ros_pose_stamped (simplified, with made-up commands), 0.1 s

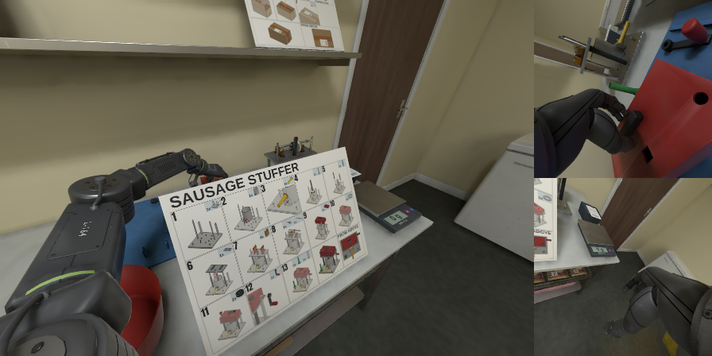R 493 -270 255, 0 1 -100, 100 0 0, 38, tips 13 5 105, 13 74 105, 6 36 62, -9 34 55, -18 33 50. L 612 575 90, 29 31 -90, -80 59 -5, 34, tips 13 -16 104, 20 -62 105, 5 -62 105, -8 -34 56, -18 -33 50. Base. Head 30 31. Camera 131 46 533, 74 43 -52, 50 -87 0
right_pose: {position: {x: 0.4926, y: -0.2703, z: 0.2548}, orientation: {x: -0.707, y: -0.707, z: -0.003, w: 0.002}}
right_gripper: {position: 0.0378}
right_thumb: {thumb_x: 0.0128, thumb_y: 0.0046, thumb_z: 0.1046}
right_index: {index_x: 0.0128, index_y: 0.0737, index_z: 0.1054}
right_middle: {middle_x: 0.0056, middle_y: 0.0363, middle_z: 0.0622}
right_ring: {ring_x: -0.0087, ring_y: 0.0336, ring_z: 0.0554}
right_little: {little_x: -0.0182, little_y: 0.0329, little_z: 0.0496}
left_pose: {position: {x: 0.6124, y: 0.5746, z: 0.0898}, orientation: {x: -0.444, y: 0.869, z: 0.075, w: 0.205}}
left_gripper: {position: 0.0336}
left_thumb: {thumb_x: 0.0125, thumb_y: -0.0162, thumb_z: 0.1043}
left_index: {index_x: 0.0196, index_y: -0.0624, index_z: 0.1053}
left_middle: {middle_x: 0.0052, middle_y: -0.0623, middle_z: 0.1054}
left_ring: {ring_x: -0.0084, ring_y: -0.0338, ring_z: 0.0557}
left_little: {little_x: -0.0175, little_y: -0.0331, little_z: 0.0499}
base: {forward: 0.0000, left: 0.0000, turn_left: 0.000}
head: {pan: 0.522, tilt: 0.548}

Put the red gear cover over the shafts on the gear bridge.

right_pose: {position: {x: 0.4926, y: -0.2705, z: 0.2550}, orientation: {x: -0.707, y: -0.707, z: -0.003, w: 0.001}}
right_gripper: {position: 0.0376}
right_thumb: {thumb_x: 0.0129, thumb_y: 0.0046, thumb_z: 0.1046}
right_index: {index_x: 0.0129, index_y: 0.0740, index_z: 0.1054}
right_middle: {middle_x: 0.0052, middle_y: 0.0366, middle_z: 0.0617}
right_ring: {ring_x: -0.0087, ring_y: 0.0335, ring_z: 0.0554}
right_little: {little_x: -0.0181, little_y: 0.0330, little_z: 0.0492}
left_pose: {position: {x: 0.6121, y: 0.5746, z: 0.0858}, orientation: {x: -0.444, y: 0.869, z: 0.076, w: 0.204}}
left_gripper: {position: 0.0331}
left_thumb: {thumb_x: 0.0128, thumb_y: -0.0165, thumb_z: 0.1040}
left_index: {index_x: 0.0196, index_y: -0.0621, index_z: 0.1055}
left_ring: {ring_x: -0.0084, ring_y: -0.0338, ring_z: 0.0549}
left_little: {little_x: -0.0173, little_y: -0.0331, little_z: 0.0499}
base: {forward: -0.0001, left: 0.0001, turn_left: 0.000}
head: {pan: 0.520, tilt: 0.549}
